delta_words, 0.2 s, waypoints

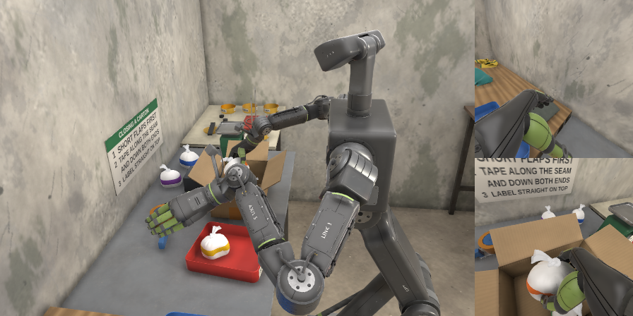R -52 791 1468, -24 87 -43, -59 22 78, 56, tips 15 12 124, 21 83 125, 4 83 126, -13 82 121, -28 79 109. L -212 592 870, -60 67 45, 69 13 72, 96, tips 15 12 123, 21 -106 124, 4 -106 125, -13 -107 122, -28 -104 102. Base. Camera 959, -2 45 89, 100 5 0

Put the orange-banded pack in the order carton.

R left 9 down 42 near 26 tipnear 1 ccw 1 tipright 1 close 15t501520497i500488499m500492499r500497500l500499500 L right 0
